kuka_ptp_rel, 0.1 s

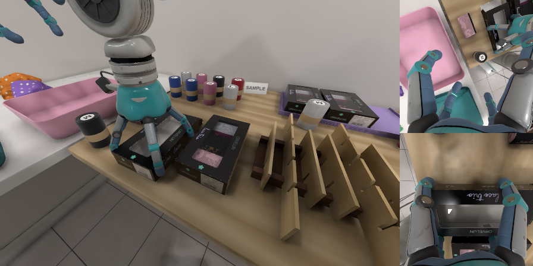R joints 104 2 -102 77 105 -61 158, 369 105 26, 1 0 -100, 38 -93 0, 126, tips 0 -75 122, 74 0 121, 0 76 120, -76 0 121. L joints 85 84 -73 108 -66 78 -50, 436 316 211, 2 -26 -97, -3 -97 26, 106, tips 0 98 105, 63 0 123, 0 -22 123, -63 0 123. Torso joints 411. Base. Camera 163 3 215, 78 3 -62, 4 -100 0

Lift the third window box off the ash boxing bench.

R: GRIP(122.1)
R: SET_thumb({thumb_x 0.0, thumb_y 6.4, thumb_z 2.3})
R: SET_index({index_x -11.3, index_y 0.0, index_z 2.8})
R: SET_middle({middle_x 0.0, middle_y -11.6, middle_z 2.8})
R: SET_ring({ring_x 11.0, ring_y 0.0, ring_z 3.0})
L: GRIP(106.2)
